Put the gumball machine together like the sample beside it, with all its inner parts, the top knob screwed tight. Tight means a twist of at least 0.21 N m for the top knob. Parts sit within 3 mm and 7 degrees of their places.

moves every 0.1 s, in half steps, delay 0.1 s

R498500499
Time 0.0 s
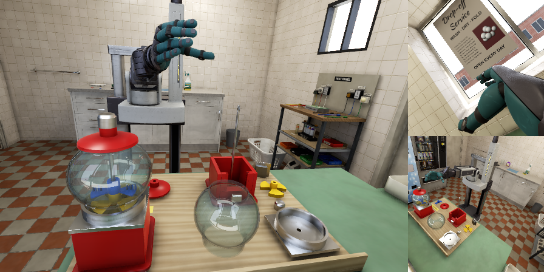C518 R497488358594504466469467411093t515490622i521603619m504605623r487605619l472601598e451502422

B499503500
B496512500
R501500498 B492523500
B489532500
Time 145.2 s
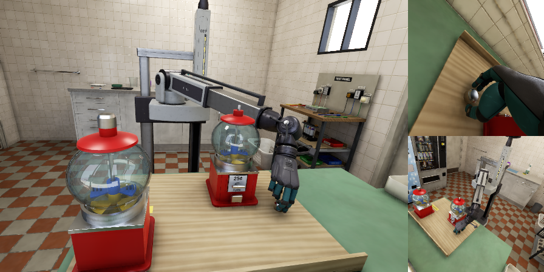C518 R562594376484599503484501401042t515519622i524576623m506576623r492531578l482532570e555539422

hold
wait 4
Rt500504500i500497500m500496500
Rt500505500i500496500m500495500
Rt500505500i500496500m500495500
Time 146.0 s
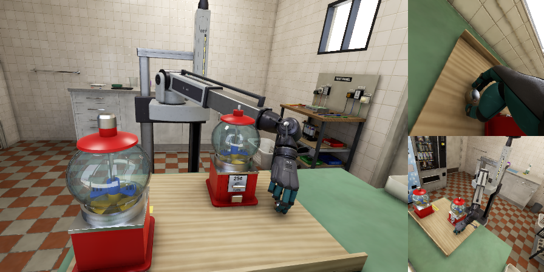C518 R562594376484599503484501401036t515522622i524574623m506573623r492531578l482532570e555539422

Rt500505500i500496500m500495500
Rt500505500i500496500m500495500
Rt500505500i500496500m500495500
Rt500500499i500496500m500499500
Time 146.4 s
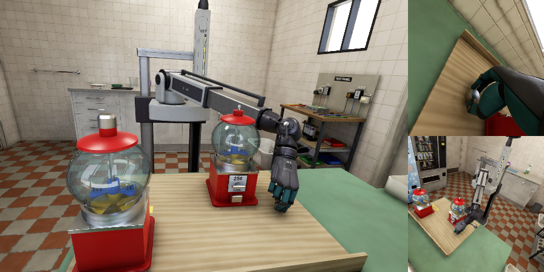C518 R562594376484599503484501401027t515526622i524569623m506568623r492531578l482532570e555539422

Ri500495500
Rt501506499i500499500m500496499r500500499
Rt501514497i499498499m500493498r500499496l501500497
Rt501513497m500495498l502499496
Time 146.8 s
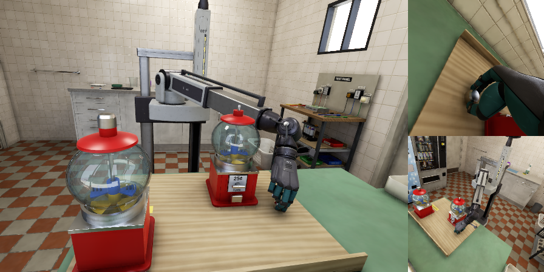C518 R562594376484599503484501401025t515527622i524568623m506567623r492531577l482532569e555539422

Rt501512497i499496499m500494498r500499496
R498490499t501512496i499494499m500493497r500499496l502500496
R500472500r500499496l501499496
R500448500500492500500t501512496r500499496l501499496
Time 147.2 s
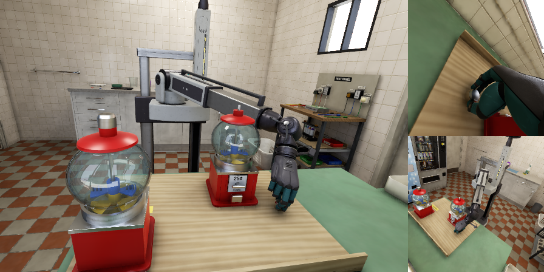C518 R562591376484599503484501401025t515528622i524568623m507567623r492530573l483531564e555536422

R498426499500482500500m499492498r500499496l501499496
R498406499500476500500t501514496i499494499r500499496l501500496
R497396501500470500500t501515495i499493498m500491497r500499496
R496392500500466500500t501516495i499492499r500499496l500500498
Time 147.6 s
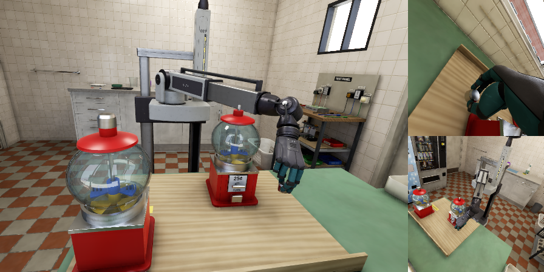C518 R563572376483599500502501400024t515528622i523568623m506567623r492529568l484530559e551520424

R496392500500464500500r500500496l500501498
R496392500500464500500
R492394503500464500500m499491497r500500497
R480398508500464500500
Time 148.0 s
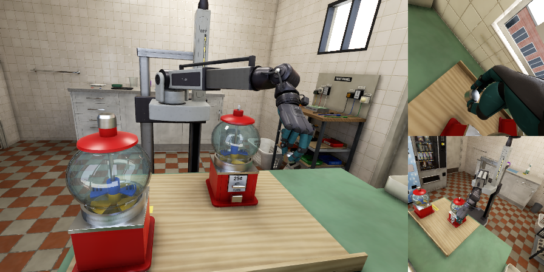C518 R562548377484599496530501404024t515528622i524567623m506567623r492528565l483531556e543499424

R464404517501462498500
R446414526501462498500
R431424532500464500500
R424430537502466501500
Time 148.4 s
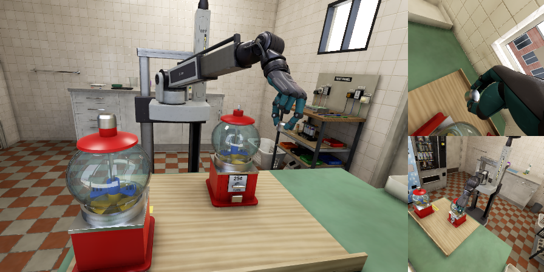C518 R551528382486599491555500417024t515528622i524567623m506567623r492528564l483531556e527483428

R423432539502466501500
R421434538502464501500
R421436538502464501500
R431454534501464498500
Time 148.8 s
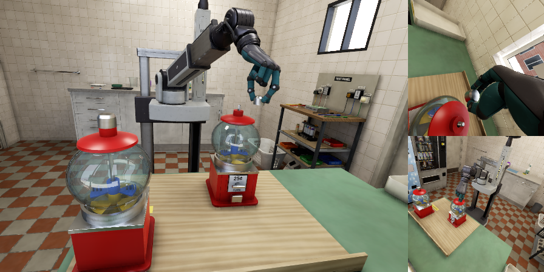C518 R535513391489599488576501435024t515528622i524567623m506567623r492528564l483531556e507471434

R444486525503464499500
R461514514502470501500
R479530505502480501500
R493528501502488501500
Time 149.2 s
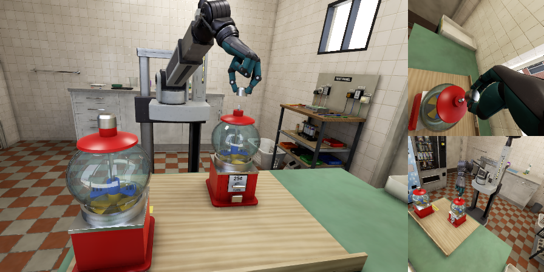C518 R527514395492599486589500454024t515528622i524567623m506567623r492528564l483531556e496472434

R496514498
hold
hold
hold
hold
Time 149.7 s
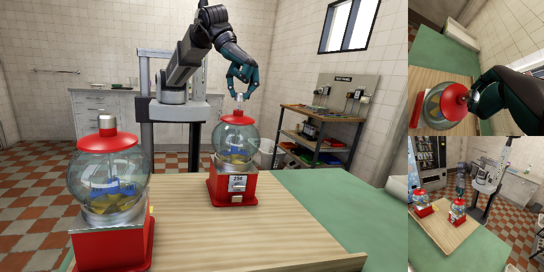C518 R527516395492599486589501455024t515528622i524567623m506567623r492528564l483531556e496473433

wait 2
R497508496505500496500
R498514495508500493500
R498516495507500495500
R497514496505500496500
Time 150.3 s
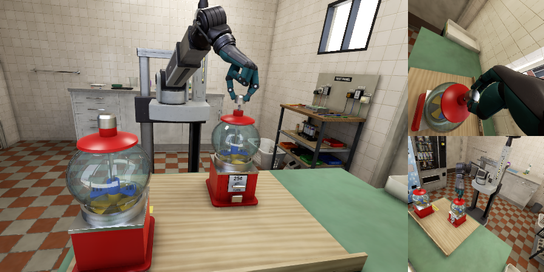C518 R527519395496599491589500455024t515528622i524567623m506567623r492528564l483531556e494476431

R497508496t500516496i499492498r500501498
R498504495
R499502497
R500502500
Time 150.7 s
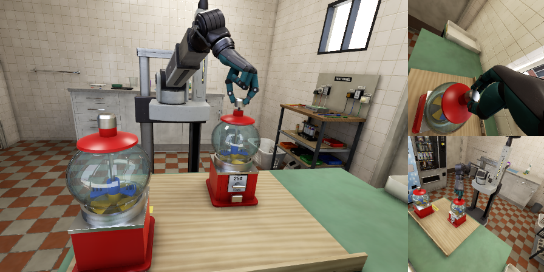C518 R527520394497600491589499455024t513527622i524566623m506566623r493529564l483531556e494477430

R500502500
R499500502t503517495i499494499r499500499
R497500501
R496500500
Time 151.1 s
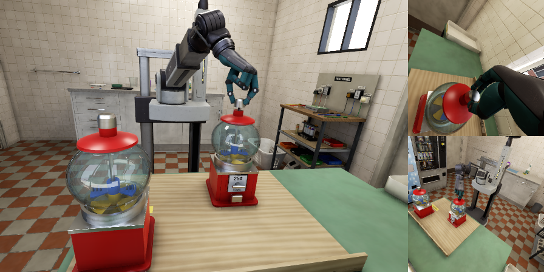C518 R527520395497600491589499455024t514527622i524567623m506566623r492529564l483531556e494477431

R495500497
R496500495
R499502497
hold
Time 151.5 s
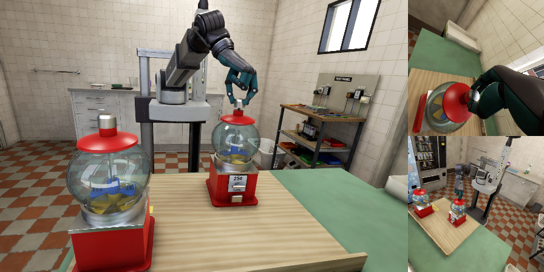C518 R527520395497600491589499455024t514527622i524567623m506566623r492529564l483531556e494477431

hold
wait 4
R499502497502500501500
R499506497501500503500
R499510497500500504500
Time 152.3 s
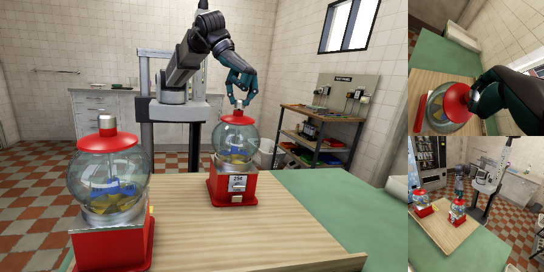C518 R527521394495600491589500455024t514527622i524567623m506566623r492529564l483531556e494478430

R501510498501502503500
R501506498501510503500
R499506497500520500500
R499506497500534500500
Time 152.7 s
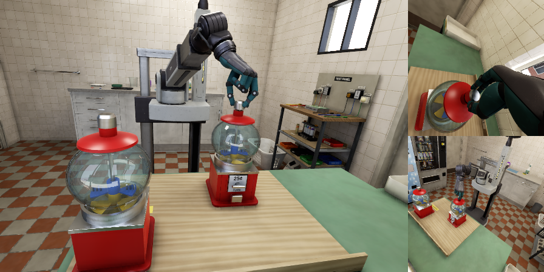C518 R527522395493599492586501448024t514528622i524567623m506566623r492529564l483531556e496478432

R499504497500548500500
R499504497500568500500
R499506497502584501500
R499504497500592500500
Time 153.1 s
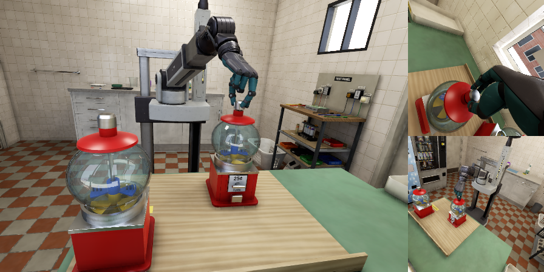C518 R527522395490599497551502414024t513528622i524567623m506567623r492529564l483531556e504478440

R497504496499594502500t504516495i499492498
R497504496499596502500
R497504496500596500500
R497504496500596500500
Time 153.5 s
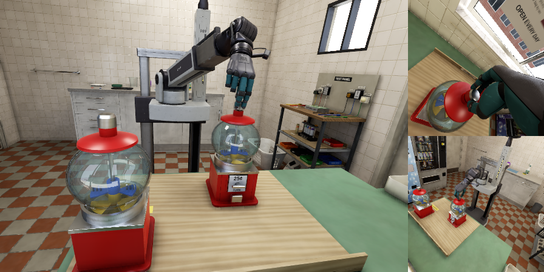C518 R527522395490599504482502402024t515528622i524567623m506566623r492529564l483531556e520478441

R497502496501594503500
R497502496501590503500
R497502496502586501500
R496502498502570501500
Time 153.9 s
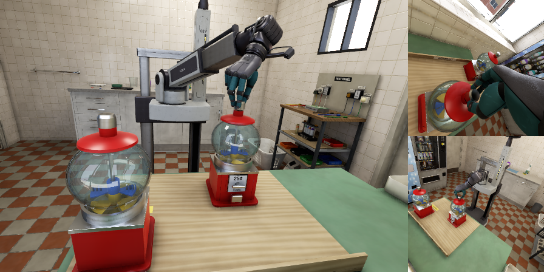C518 R527522395494599510424502435024t515528622i524567623m506566623r492529564l483531556e534477431

R496502498501548503500
R496502498502526501500
hold
hold
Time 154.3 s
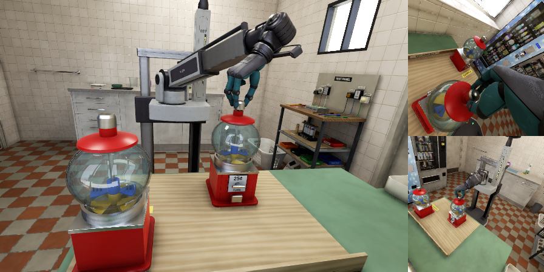C518 R527522395496599511412501453024t515528622i524567623m506566623r492529564l483531556e538477425

R496502498500496500500t501512497i498494499m500494498
R496502498500488500500t500504499i499498499m500498499r500500499
R498502499498468499500t500499500i500501500m500501500r500500499l499500500
R498502499496446498500r499500500l499500500
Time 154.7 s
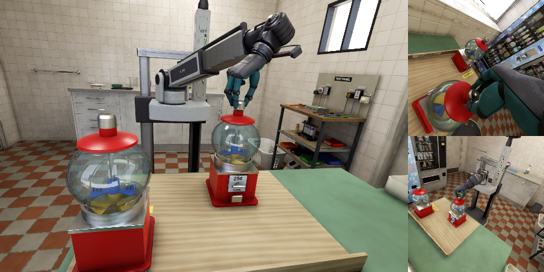C518 R527522394494599510421501439027t515526622i524568623m505567623r492529564l482531556e536477428

R497502501496420495500i501501500m500501500r499500500l501500500
R497502501497400494500t499500500m500501500r501500500l501500500
R497500501497390494500t500498500i500503500m500503500r501500500
R497498501497388492500t500495499i500505500m500505500r500500503l500500502
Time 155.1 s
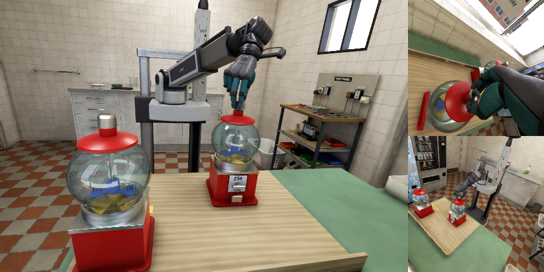C518 R527522395494600504485503401031t515524622i525571623m505570623r493529564l483531556e520478441

R497498501498388490500m501505500l500500508
R496498498500388491500t500498500i499502500m501503500r499501509l500500510
R496498498502388492500i499500500r499501506l500501510
R495498497503390490500r500501504l500501506
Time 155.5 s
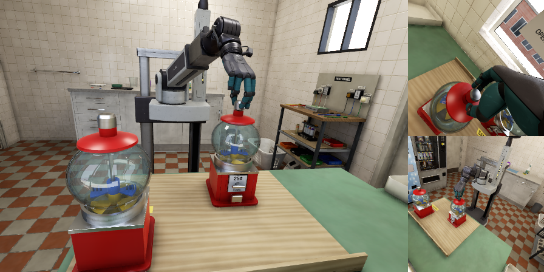C518 R527522395497600501556503417037t515521622i524574623m506574623r492529573l482531565e500478437

R496498495504394493500r500501503
R498500495502400496500r500501503l500501502
R497500496502418496500r500501503l500501502
R497498496502442496500l500501502
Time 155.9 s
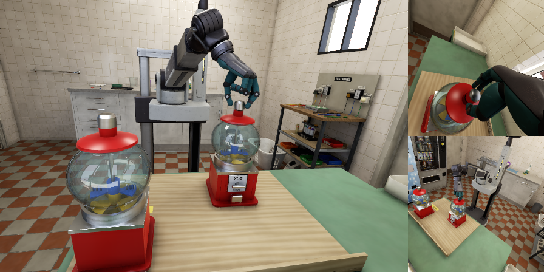C518 R526522395499600501598501480037t515521622i524574623m506574623r492531577l482532569e492478421

R498498499501468498500l500500502
R498500499
hold
hold
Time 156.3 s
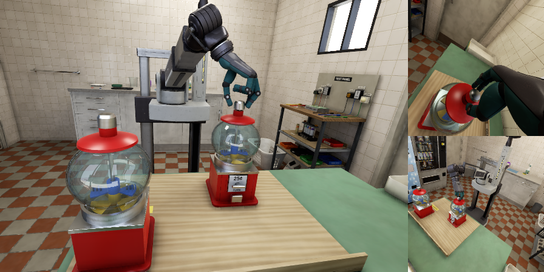C518 R526522395500600501599500489037t515521622i524574623m506574623r492531578l482532570e492478417

Rt500503500m500498500
Rt500506500i500496500m500495500
Rm500495500
Rt500505500m500494500
Rt500505500i500497500m500499500
